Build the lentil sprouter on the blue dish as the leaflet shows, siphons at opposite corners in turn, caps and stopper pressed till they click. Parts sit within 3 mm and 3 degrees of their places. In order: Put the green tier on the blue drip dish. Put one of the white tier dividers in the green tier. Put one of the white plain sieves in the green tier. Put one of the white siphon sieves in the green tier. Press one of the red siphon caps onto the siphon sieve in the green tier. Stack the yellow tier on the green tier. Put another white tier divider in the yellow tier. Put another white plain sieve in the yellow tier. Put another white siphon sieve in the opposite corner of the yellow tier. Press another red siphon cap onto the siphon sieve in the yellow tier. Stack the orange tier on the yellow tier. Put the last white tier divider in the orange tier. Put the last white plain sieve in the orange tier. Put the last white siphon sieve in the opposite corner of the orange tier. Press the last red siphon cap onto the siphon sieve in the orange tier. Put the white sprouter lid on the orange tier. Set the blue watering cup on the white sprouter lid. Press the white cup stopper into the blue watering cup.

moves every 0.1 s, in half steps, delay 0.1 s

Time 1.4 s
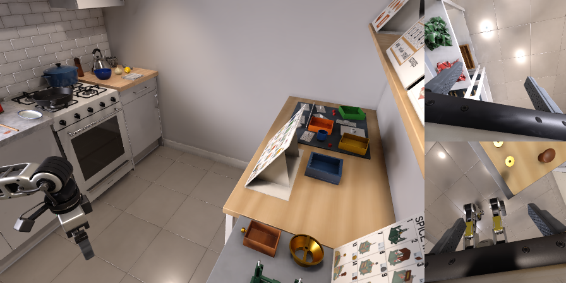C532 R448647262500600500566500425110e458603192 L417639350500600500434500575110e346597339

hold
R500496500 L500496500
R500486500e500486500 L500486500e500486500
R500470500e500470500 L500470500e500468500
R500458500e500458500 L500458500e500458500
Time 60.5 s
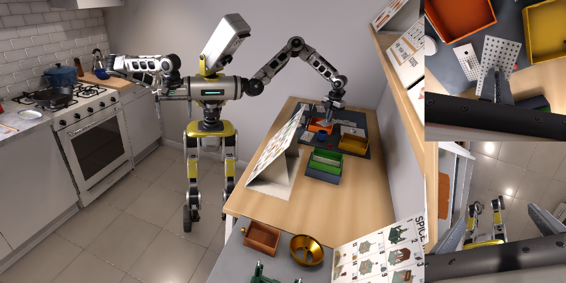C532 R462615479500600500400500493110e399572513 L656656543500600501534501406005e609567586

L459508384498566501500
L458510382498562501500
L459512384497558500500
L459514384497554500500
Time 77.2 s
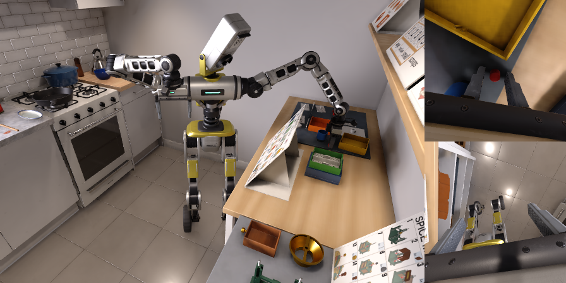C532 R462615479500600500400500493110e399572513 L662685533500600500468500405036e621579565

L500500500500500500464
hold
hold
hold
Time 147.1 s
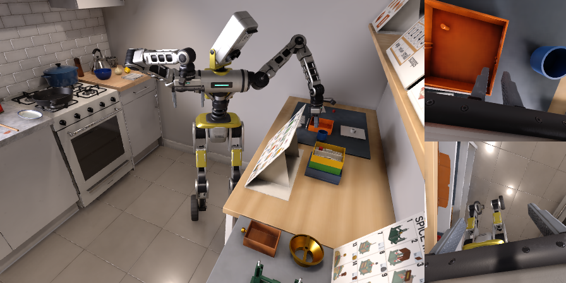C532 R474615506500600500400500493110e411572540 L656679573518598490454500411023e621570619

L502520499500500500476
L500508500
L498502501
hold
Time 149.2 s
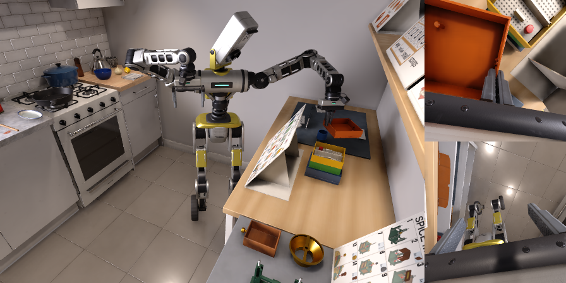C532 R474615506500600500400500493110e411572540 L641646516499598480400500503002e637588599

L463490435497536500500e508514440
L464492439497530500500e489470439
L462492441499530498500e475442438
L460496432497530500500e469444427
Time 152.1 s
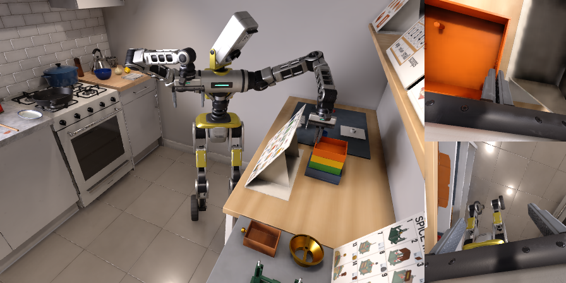C532 R474615506500600500400500493110e412572540 L622655494491598481411501546002e632581574

hold
L500500500
hold
hold
hold
L500498500
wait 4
L500500500500500500516
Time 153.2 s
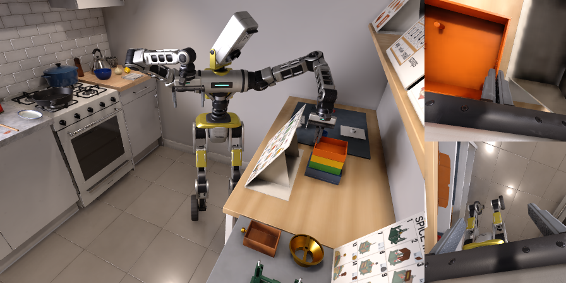C532 R474615506500600500400500493110e412572540 L622655494491598481411501546003e632581574

hold
hold
hold
L500494500
L500482500501500502500
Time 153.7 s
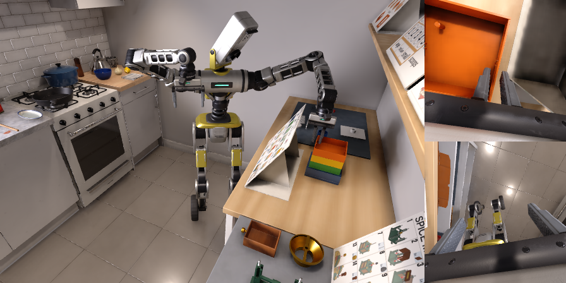C532 R474615506500600500400500493110e412572540 L622654494491598481411501546018e632581574

L503460500
L507438502
L527426511
L559426525502500499500
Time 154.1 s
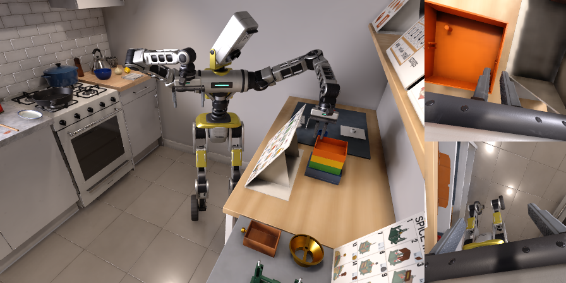C532 R474615506500600500400500493110e412572540 L624644494491598481411501546018e632579577

L586448536506498498500
L604478539506498498500
L612506540506500498506
L615522543507500497500
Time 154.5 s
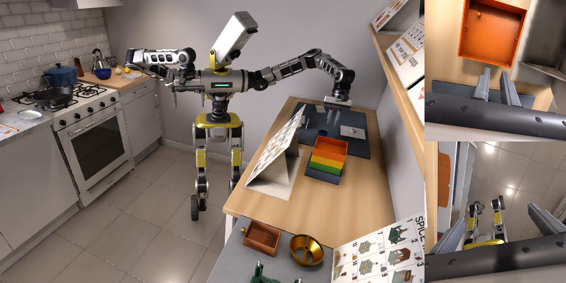C532 R474615506500600500400500493110e411572540 L643635502492598483411500546018e634582582

L605534554509498495500
L590544569508498494500
L565544576506498495500
L531538573506500495500e507518553
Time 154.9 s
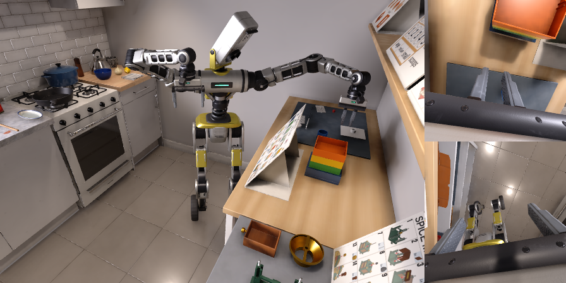C532 R474615506500600500400500493110e411572540 L664643515495599489411500545024e638591589

L507532569506500495500e496488552
L497528572e490474557
L486532581504500499500
L479536592506498498500
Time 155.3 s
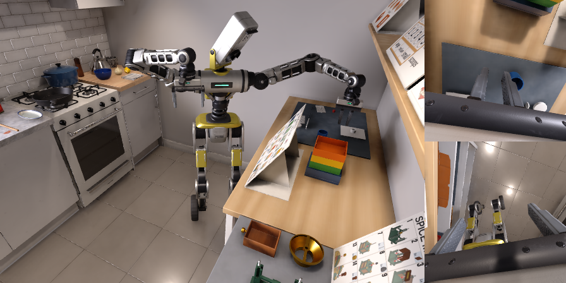C532 R474615506500600500400500493110e411572540 L665651533497600492411501545024e636586602

L468538601506498498500
L461538607507498499500
L457538609
L457540609504500499500
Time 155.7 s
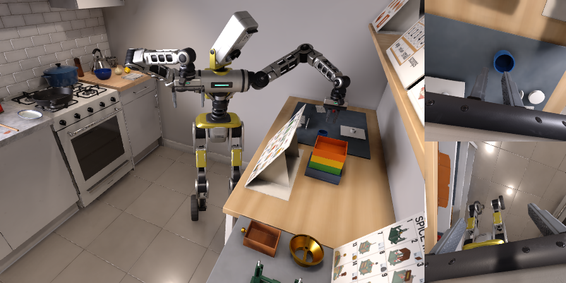C532 R474615506500600500400500493110e411572540 L657659556499600496410501544024e627577617

L459542608504500499500
L463542607504500499500
L473544600504500499500
L484546591504500499500
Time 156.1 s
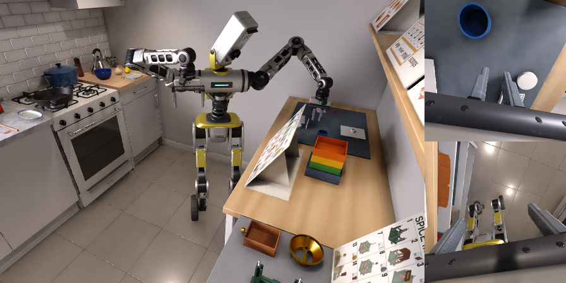C532 R474615506500600500400500493110e411572540 L650667576500600498410501544024e617572629

L493538568
L500526541
L502514522
hold
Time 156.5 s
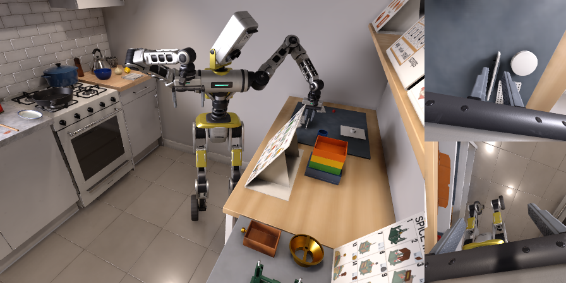C532 R474615506500600500400500493110e411572540 L648675589500600499410500544024e614572632

hold
hold
L500508497
L500518497
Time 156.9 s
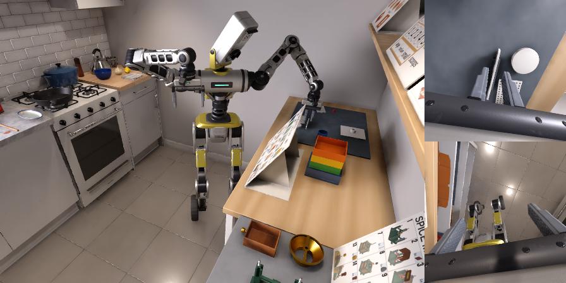C532 R474615506500600500400500493110e411572540 L648675589500600499410500544024e615572632

L500530500502498499500
L500536500
L499532498
L500522500
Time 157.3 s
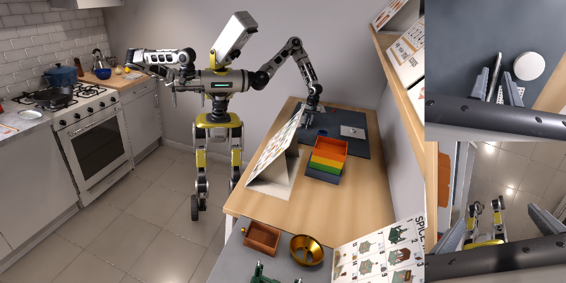C532 R474615506500600500400500493110e411572540 L648683589500600500410500543024e619574629

L500510500
hold
hold
L500500500500500500476
hold
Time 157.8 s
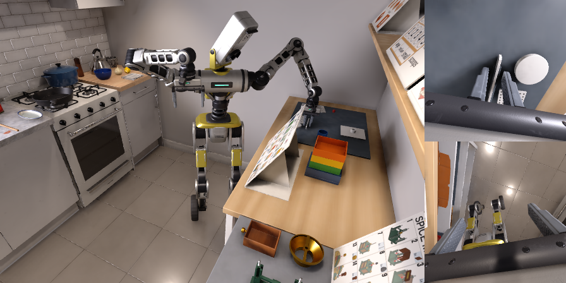C532 R474615506500600500400500493110e411572540 L648683589501600500410500543024e620575628

hold
hold
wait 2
L500484500
L499466493
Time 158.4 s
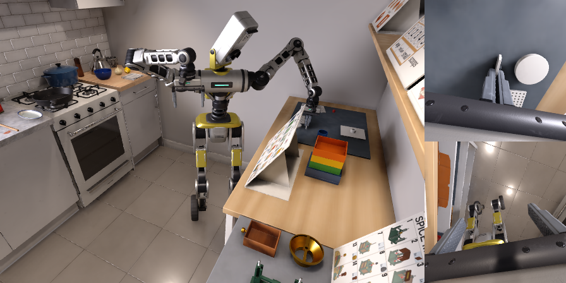C532 R474615506500600500400500493110e411572540 L648682589501600500410501543003e619574628

L497446471500492500500
L496432444500484500500
L493428418501474502500e501484479
L492432401500464503500e514488463
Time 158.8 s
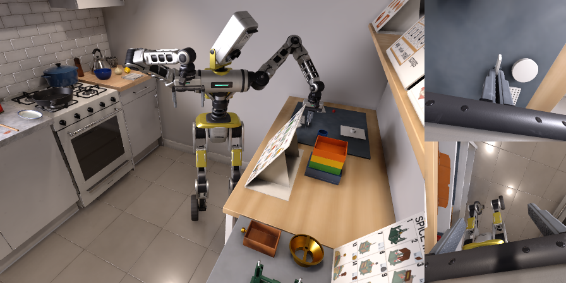C532 R474615506500600500400500493110e411572540 L647668578501600500405500532003e617570626

L493440393498456501500e521488447
L492446388500450500500e525488436
L489450385500448500500
L491454384500446500500
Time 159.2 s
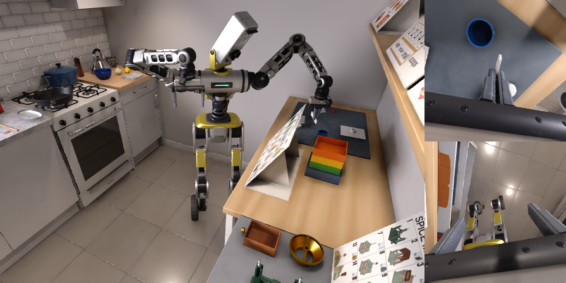C532 R474615506500600500400500493110e412572540 L646656554500600501400500497003e622567613

L491458384497442500500
L489460382497442500500
L491462381499442498500e503492399
L493466380499442498500e491488391
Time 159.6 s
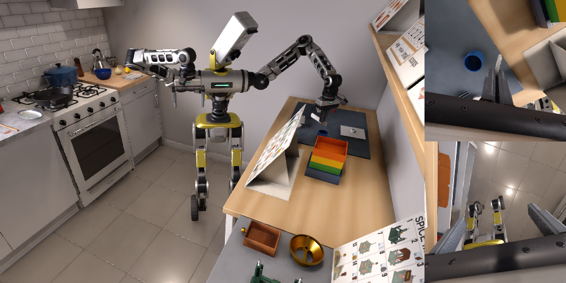C532 R474615506500600500400500493110e412572540 L644648531500600501409500460003e625566592

L491470378497446500500e483492387
L490474377497450500500e483508390
L490480374497454500500e486526390
L492486375499458498500e488544394
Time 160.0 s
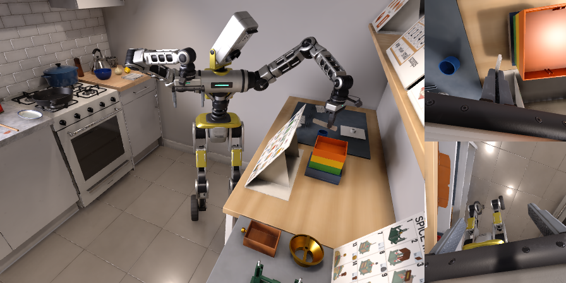C532 R474615506500600500400500493110e412572540 L641642501500600501435500424003e622568568

L492500385499464498500e484550397
L493516400497472500500e476552406
L496524431499484498500e481546433
L498524463499492498500e492530465
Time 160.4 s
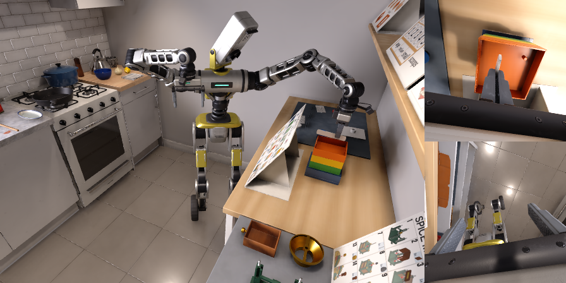C532 R474615506500600500400500493110e411572540 L640644480499600501452501412003e618579548

L501514486e497512487
L500504497499500498500e497502497
hold
L500498500
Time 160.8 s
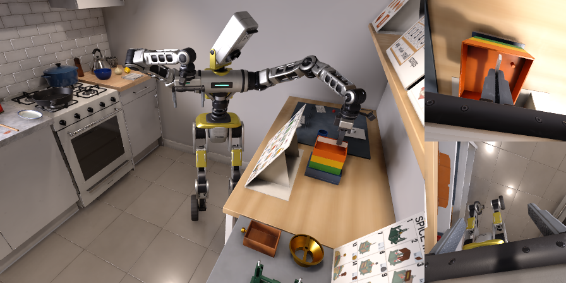C532 R474615506500600500400500493110e412573540 L640646479500600501454500411003e617581546

hold
hold
L500502500
L500504500
L501508502
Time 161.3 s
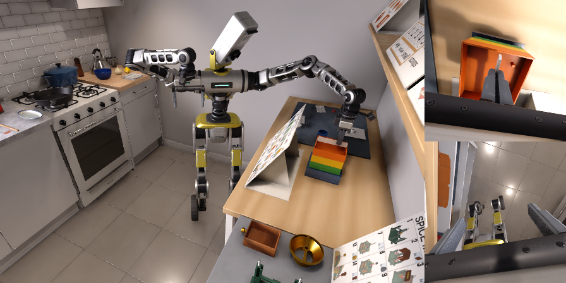C532 R474615506500600500400500493110e412573540 L640647479500600501453500411003e617581546

L503512500
L502512499
L500510500
L498510501
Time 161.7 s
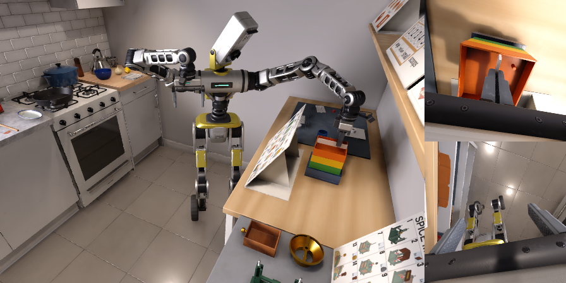C532 R474615506500600500400500493110e412573540 L640649479500600501453501411003e618582546

L500512500
L500512500
L500510500
L500510500
